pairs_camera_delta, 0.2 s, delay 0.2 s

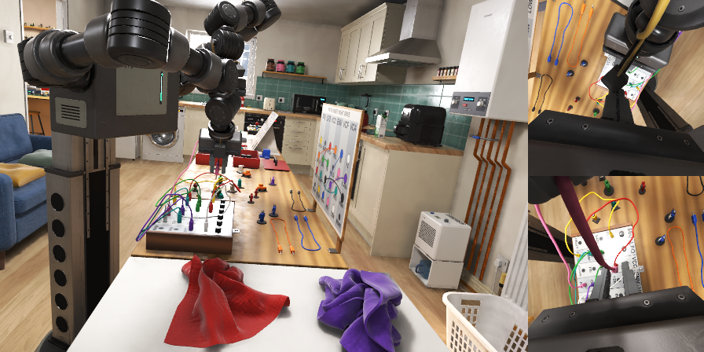R -131 -21 1021, -15 72 68, 99 8 14, 21. L -116 -157 1027, -7 99 15, -96 -2 -29, 2. Base. Camera 1215, 10 -97 -23

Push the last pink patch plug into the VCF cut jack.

R: position x=-1 y=+0 z=+0 rotation rx=+0.0 ry=+0.0 rz=-0.1 grip=-20 | L: grip=-2 | base forward=+0 left=+0 turn_left=+0.0
